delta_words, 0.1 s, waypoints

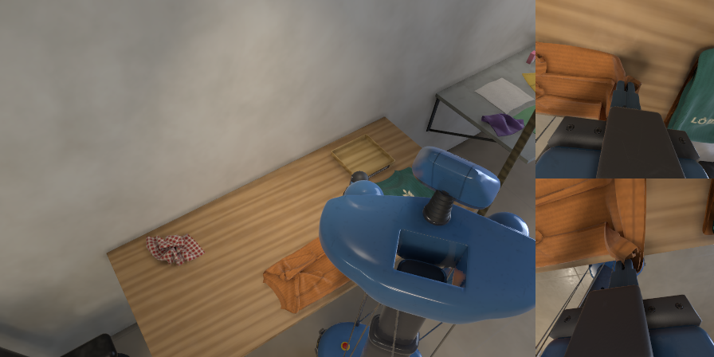R 444 1759 1094, -6 99 9, 85 0 53, 3. L 340 1760 1288, -6 99 9, 85 0 53, 4. Base. Camera 2741, -2 77 64, 100 3 0

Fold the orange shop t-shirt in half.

R left 2 near 2 tipnear 1 tipright 1 open 3 L left 2 near 1 tipnear 1 tipright 1 close 4 B463531501
